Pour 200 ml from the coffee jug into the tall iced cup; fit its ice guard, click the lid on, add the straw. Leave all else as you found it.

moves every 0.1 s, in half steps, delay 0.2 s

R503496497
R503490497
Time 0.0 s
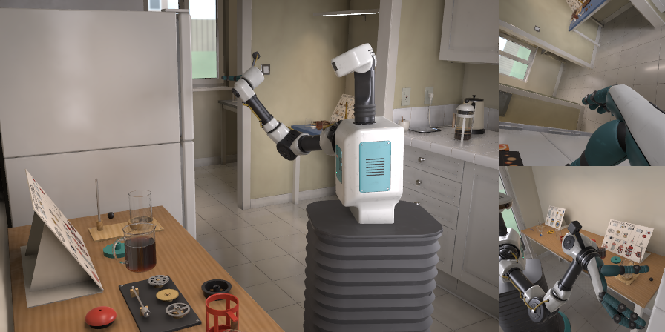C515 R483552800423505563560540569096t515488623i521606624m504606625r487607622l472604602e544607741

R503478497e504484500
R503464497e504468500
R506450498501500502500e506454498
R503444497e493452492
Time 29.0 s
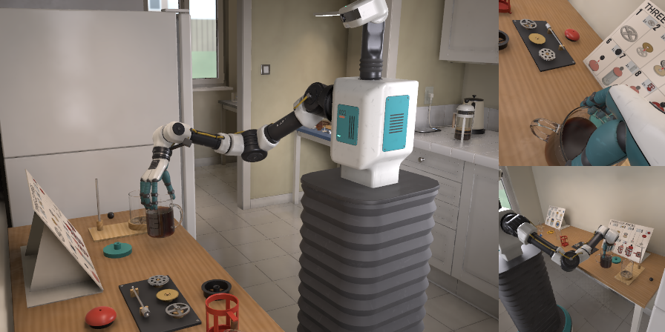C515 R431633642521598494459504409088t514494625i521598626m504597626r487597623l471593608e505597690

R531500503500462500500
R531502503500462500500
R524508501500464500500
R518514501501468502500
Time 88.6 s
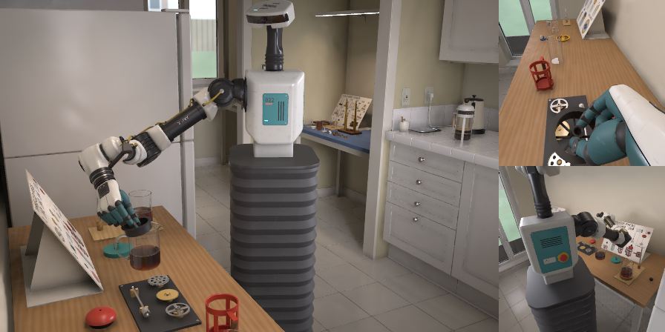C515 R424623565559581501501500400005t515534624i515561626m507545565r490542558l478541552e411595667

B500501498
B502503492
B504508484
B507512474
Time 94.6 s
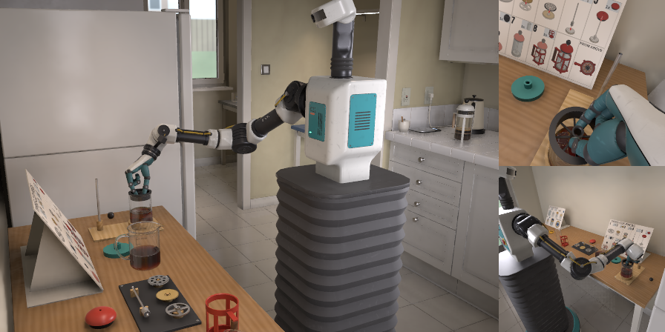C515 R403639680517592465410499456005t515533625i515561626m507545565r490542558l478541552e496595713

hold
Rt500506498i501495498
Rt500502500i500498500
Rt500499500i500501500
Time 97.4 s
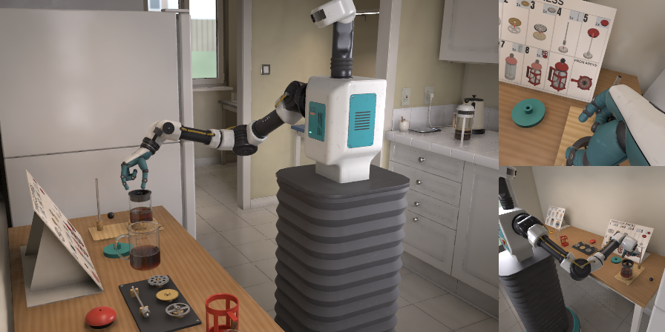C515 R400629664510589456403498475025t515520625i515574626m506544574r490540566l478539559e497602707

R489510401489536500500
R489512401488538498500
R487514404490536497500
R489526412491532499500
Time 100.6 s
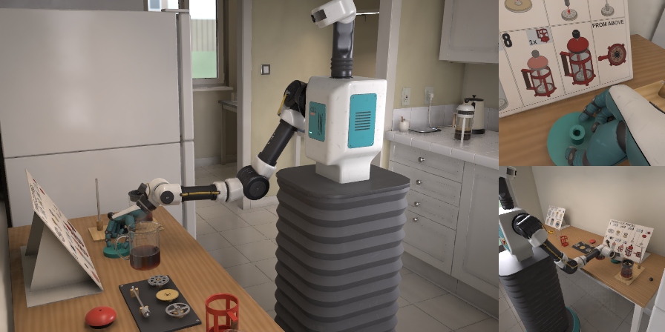C515 R394665627487582444403500523024t515520625i515574626m506544574r490540566l479539559e504623663

Rt499502500
Rt500505498i501493498
Rt500514495i502485494m500500498r500500498l500500498
Rt502524491i504478490m500500497r500500497l501500497
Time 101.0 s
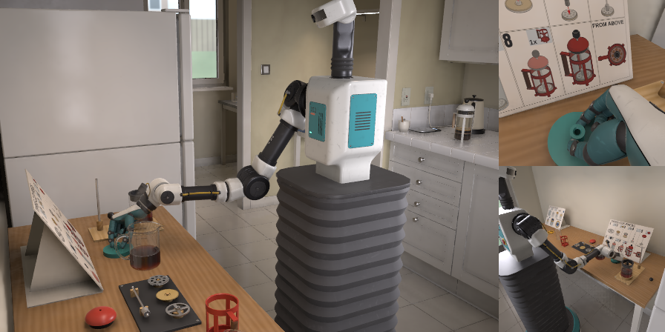C515 R394665627487582444403500523009t516529625i516562627m506544574r490540566l479539559e504623663

R502498499501500502500m500500497
Rt501520493i502481492m500500497r500500497l501501497
Rt501522492i501478491m500500497r500500497
Rt502524491i503475489m500500497l500500498
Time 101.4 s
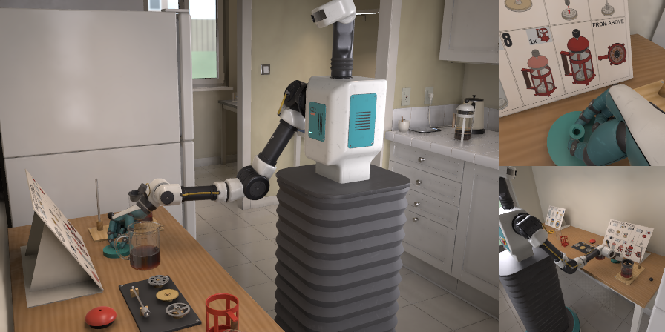C515 R394665627486582444403500523007t517531624i518561626m506544571r490540563l479539556e504624663

R504494499t502523491i504477490m500500497r500500497l500500498
R504480499t501516495i503484494m500500497l500500498
R502464499t501513496i503486495m500500497r500501497l500501498
R502450499t501511497i502489497m500500497l500501498
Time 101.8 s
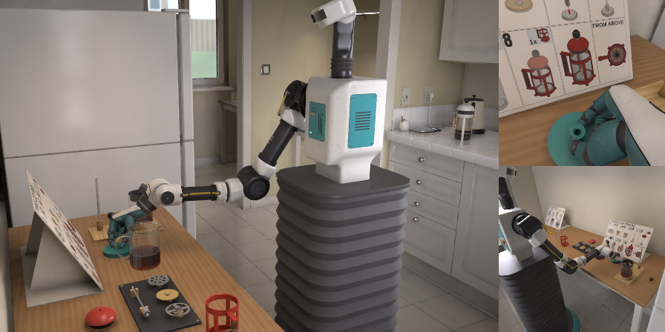C515 R394665627486582444403500523007t516531624i515561625m507544567r491540559l479540553e504624663

R502446499m500500497
R502452499m500501498r499501499l500501499
R502462499
R502478499
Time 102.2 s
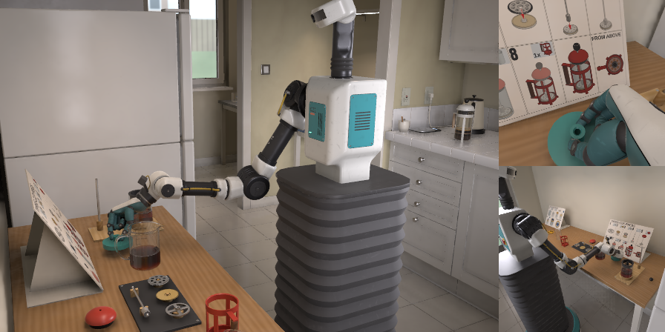C515 R394656627486582444403499523008t516530624i516562626m507544563r491541557l479541551e504623665

Rt501511497r500502499
hold
hold
R504494499
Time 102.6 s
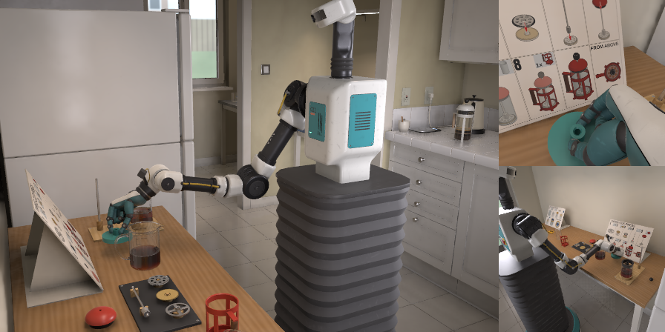C515 R394653627486582444403500523008t516530624i516562626m507545563r490543556l478542551e504623665

R503492501
R506478515498498501500
R507460534496494500500
R511438554496490500500
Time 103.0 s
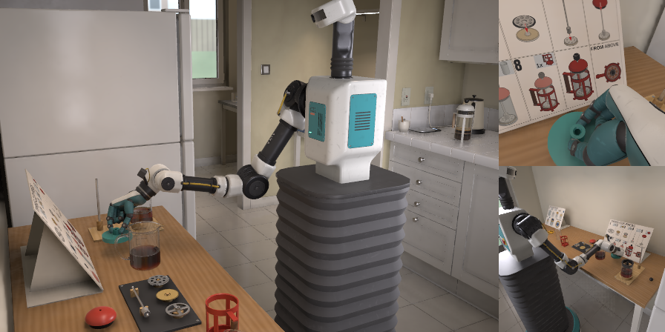C515 R394652628486582444403500523008t516530624i516562626m507545563r490543556l478542551e504623666

R512424568494488500500t501512497i502487496
R513416575494486500500t501515495i502484494
R514418578492486501500t502517494i503482493
R514424585492484501500t502520493i503480492
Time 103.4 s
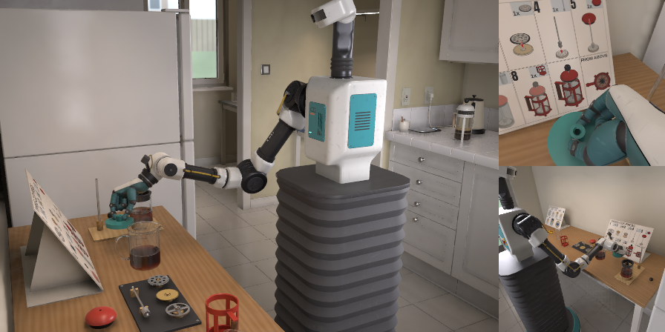C515 R396640639490580440401500517008t516530624i516561626m507545563r490543556l478542551e502619685

R517438592491484499500t503523492i504478491
R518456598491482499500t502525491i504476490
R517474603489480500500
R515490602489482500500t503525491
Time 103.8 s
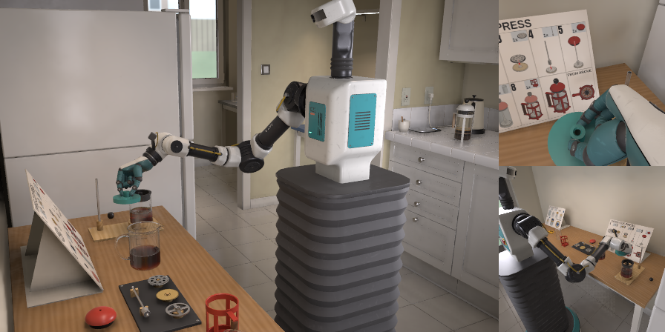C515 R399627656496576436400500506008t516530624i517561625m507545563r490543556l478542551e503602713

R514498600492484501500t505522492i500478490
R512500579494488500500t507524491i500476489
R508498557494490500500
R506498530t508522492i499478490
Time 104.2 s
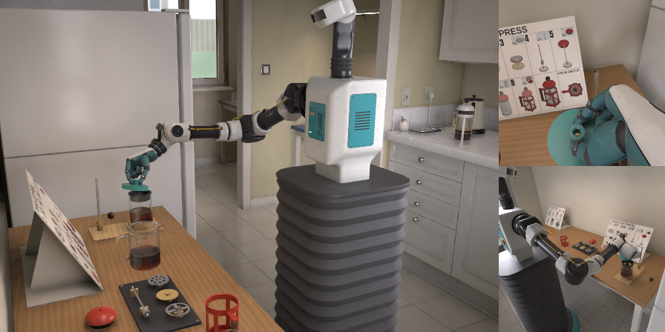C515 R402625676504572431400500494006t513531624i524560626m507545563r490543556l478542551e504582728

Rt503515496i502487496
Rt500511497i501490497
Ri498489496
Ri501489497
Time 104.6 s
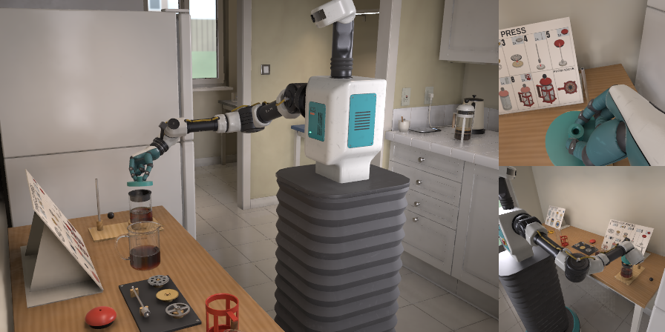C515 R403625682506571429400500491008t519530624i518561626m507545563r490543556l478542551e504579728

Ri501490497
hold
R503498497
hold
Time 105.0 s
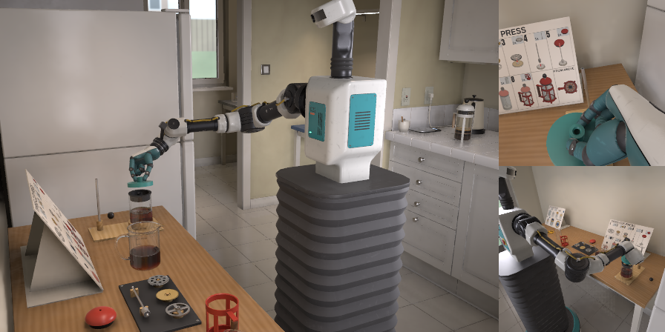C515 R403626682507571429400500491009t518530624i515561626m507545563r490543556l478542551e504579728

hold
hold
R501504497501500508500
R502512499501500514500t499511497i502489496
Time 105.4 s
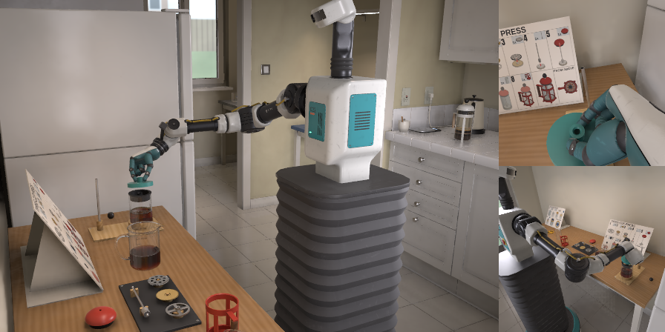C515 R403626682507571429400500491009t518530624i515561626m507545563r490543556l478542551e504580728

R504516499501500513500
R503514497
R502512495
R501510493
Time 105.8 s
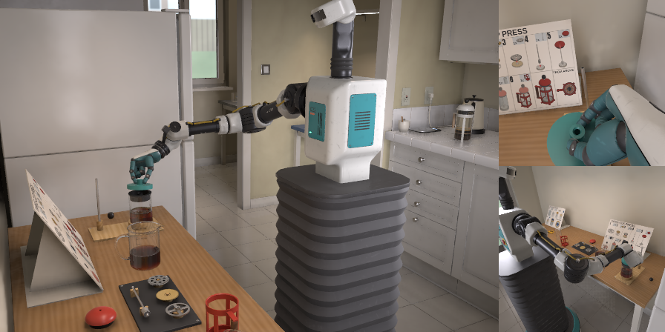C515 R403629682502571430401493491008t517530624i516561625m507545563r490543556l478542551e505581729

R503508490502502499500
R504506488506502500500
R504502488513500501500
R503502490519500503500
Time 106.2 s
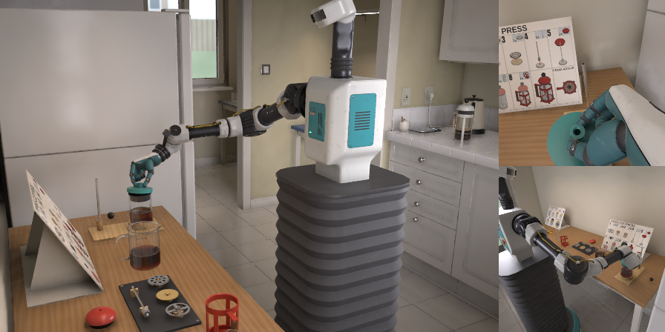C515 R403631681501572430401493491008t517530624i516561625m507545563r490543556l478542551e505583728

R501502493520500503500
R502504495520500503500
R502504495513500501500
R503508497
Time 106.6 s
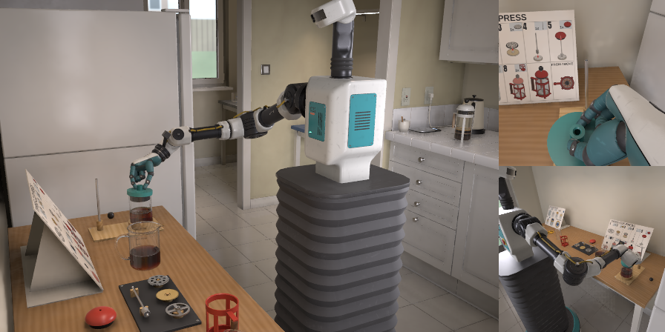C515 R403633680500580440401493490009t517530624i516561625m507545563r490543556l478542551e506586727

R503514497t499512497i502487496
R503518497t498515496i502484495
R501524497t498517495i503482494
R500528496t498519494i504479492
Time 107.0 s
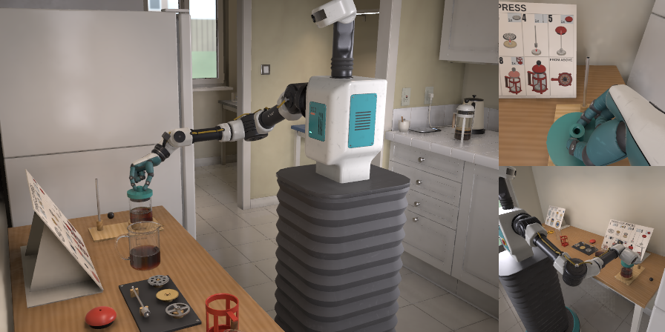C515 R403634680500582443401493490008t519531624i516562625m507545563r490543556l478542551e506587726

R500528496502500499500t498521492i504477490
Rt498524491i504474489
R502528495
hold
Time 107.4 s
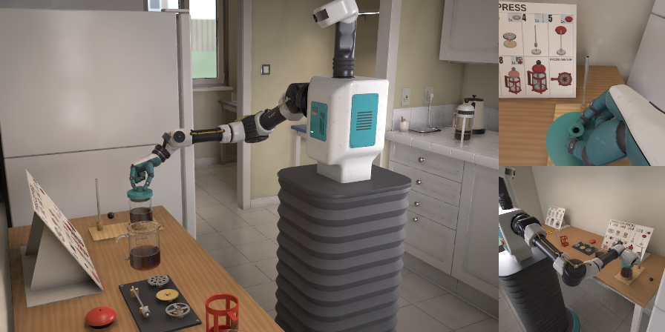C515 R403634680499582443401492489007t520531624i515561625m507545563r490543556l478542551e505589725

hold
R503514497t498527490i505473488
R502500495t498527489i505472487
R502492495
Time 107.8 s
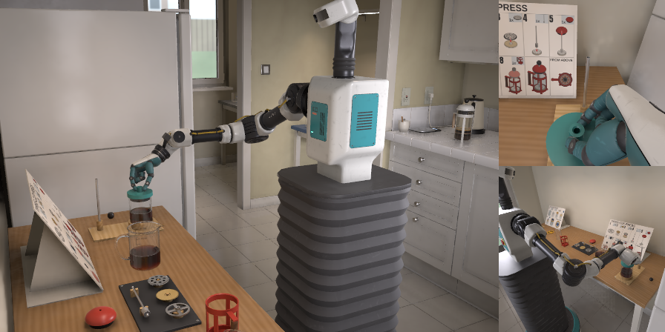C515 R403634680499582443401492489007t520531624i515561625m507545563r490543556l478542551e506588725

R502486495
hold
R504486494t501527489
R503488497
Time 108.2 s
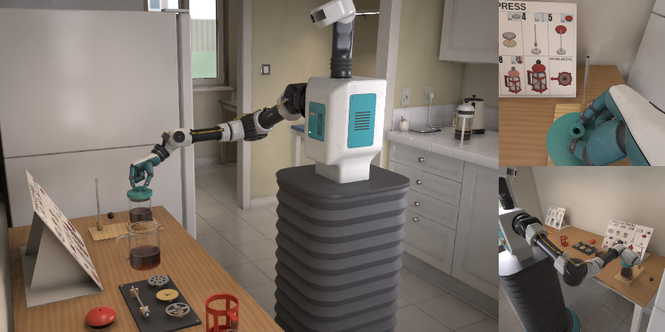C515 R403634680500583443401493490007t518531624i517561625m507545563r490543556l478542551e506586727

hold
Rt503528489
hold
hold
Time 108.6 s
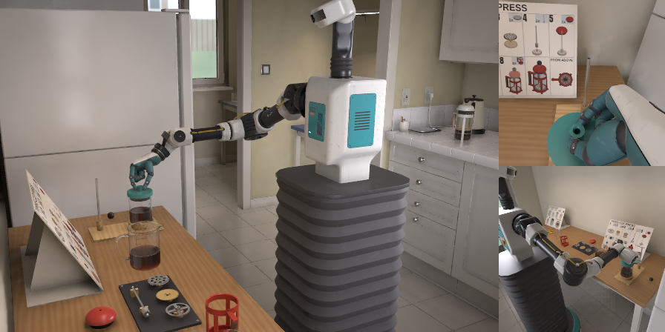C515 R403633680500583444401493490007t517531624i517561625m507545563r490543556l478542551e506586727

hold
R504498499
R504502499t503521492i503478491
Rt501507498i501492498
